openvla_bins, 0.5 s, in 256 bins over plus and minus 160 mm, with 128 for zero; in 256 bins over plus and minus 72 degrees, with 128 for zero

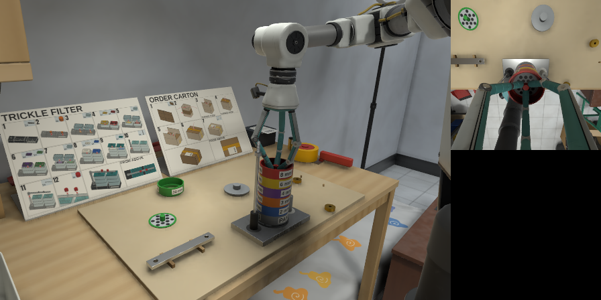R 125 39 806, -2 94 33, 98 -5 20, 12, tips 0 -12 199, 11 6 199, -11 6 199. Base. Camera 1301, 2 -94 -33

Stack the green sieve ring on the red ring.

127 120 125 128 128 128 28 128 124 129 131 130 129 126 130 128 128 128 128
